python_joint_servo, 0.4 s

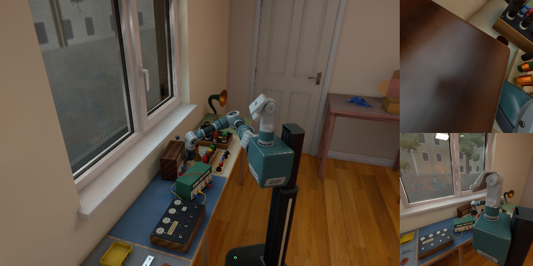R joints 108 95 -124 107 -114 76 -44, 396 -496 29, 34 29 -90, -35 -84 -41, 0, tips 16 35 106, 19 53 109, 6 45 63, -10 43 56, -22 42 51. Torso joints 625. Base. Camera 612 1136 1084, -17 -88 -45, -98 20 -1
arm.servo_j([1.877, 1.661, -2.161, 1.873, -1.984, 1.328, -0.763])
arm.gripper.move(0.000)
arm.move_thumb(0.016, 0.035, 0.106)
arm.move_index(0.019, 0.053, 0.109)
arm.move_middle(0.006, 0.045, 0.063)
arm.move_ring(-0.010, 0.043, 0.056)
arm.move_little(-0.022, 0.042, 0.051)
torso.move(0.625)
base.move(0.000, 0.000, 0.000)

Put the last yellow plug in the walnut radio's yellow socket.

arm.servo_j([1.879, 1.653, -2.159, 1.870, -1.982, 1.326, -0.763])
arm.move_thumb(0.018, 0.050, 0.098)
arm.move_index(0.024, 0.033, 0.092)
